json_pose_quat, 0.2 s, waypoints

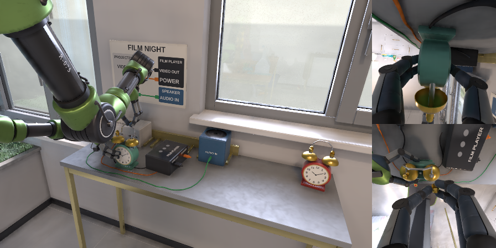R 542 4 212, 1 -7 -100, 33 -94 6, 3, tips 0 -11 145, 12 10 146, -12 8 147. L 537 64 66, 16 -90 -41, 98 18 0, 44, tips 0 30 145, 12 -30 146, -12 -30 146. Base. Camera -94 -657 578, 78 49 -38, 54 -84 2
{"right": {"position": [0.542, 0.004, 0.212], "rotation": [0.033, 0.986, 0.166, -0.001], "gripper": 0.003, "thumb": [0.000, -0.011, 0.145], "index": [0.012, 0.010, 0.146], "middle": [-0.012, 0.008, 0.147]}, "left": {"position": [0.537, 0.064, 0.066], "rotation": [0.415, 0.540, 0.645, -0.347], "gripper": 0.044, "thumb": [0.000, 0.030, 0.145], "index": [0.012, -0.030, 0.146], "middle": [-0.012, -0.030, 0.146]}, "base": [0.000, 0.000, 0.000]}

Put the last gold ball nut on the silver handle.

{"right": {"position": [0.544, 0.011, 0.200], "rotation": [0.037, 0.986, 0.163, 0.000], "gripper": 0.000, "thumb": [0.000, -0.005, 0.142], "index": [0.012, 0.003, 0.144], "middle": [-0.012, 0.002, 0.145]}, "left": {"position": [0.536, 0.063, 0.061], "rotation": [0.412, 0.541, 0.646, -0.346], "gripper": 0.029, "thumb": [0.000, 0.004, 0.137], "index": [0.012, -0.007, 0.139], "middle": [-0.012, -0.006, 0.138]}}
